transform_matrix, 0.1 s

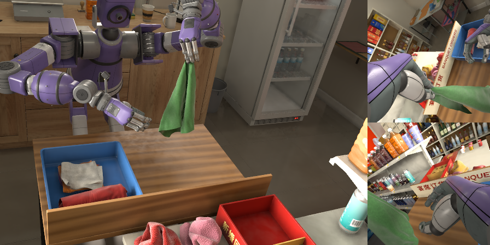R 556 22 221, -11 89 -44, 99 13 0, 35, tips 15 22 124, 21 71 125, 4 72 126, -13 72 122. L 531 173 431, 18 25 -95, -82 58 0, 0, tips 14 -40 125, 20 -51 126, 4 -46 125, -12 -47 121. Base. Camera 1634 -404 927, -75 41 -52, 39 91 16
right matrix: -0.061 0.992 -0.113 0.556 0.439 0.128 0.889 0.022 0.896 0.005 -0.443 0.221; gripper: 0.035; thumb: 0.015 0.022 0.124; index: 0.021 0.071 0.125; middle: 0.004 0.072 0.126; ring: -0.013 0.072 0.122
left matrix: -0.550 -0.816 0.178 0.531 -0.776 0.578 0.252 0.173 -0.308 0.000 -0.951 0.431; gripper: 0.000; thumb: 0.014 -0.040 0.125; index: 0.020 -0.051 0.126; middle: 0.004 -0.046 0.125; ring: -0.012 -0.047 0.121
base: 0.000 0.000 0.000

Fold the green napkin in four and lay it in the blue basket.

right thumb: 0.015 0.021 0.124; middle: 0.004 0.073 0.126; ring: -0.012 0.072 0.121
left thumb: 0.017 -0.061 0.117; index: 0.020 -0.039 0.121; middle: 0.005 -0.042 0.122; ring: -0.012 -0.048 0.121
